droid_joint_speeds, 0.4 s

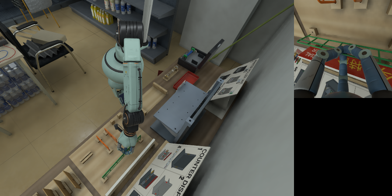R joints 33 43 87 -21 26 -82, 490 -402 87, 13 -36 -92, 40 87 -28, 0, tips 0 -4 146, 6 4 146, -5 4 146. Torso joints 276. Base. Camera 703 -486 898, -41 41 -82, 65 76 5

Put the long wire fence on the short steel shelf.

[0.00, -0.06, -0.01, 0.05, 0.06, -0.05, 0.73, 0.000, 0.000, 0.000, 0.000, 0.000, 0.000, 0.000, 0.000, 0.000, 0.000, 0.000, 0.000, 0.000]
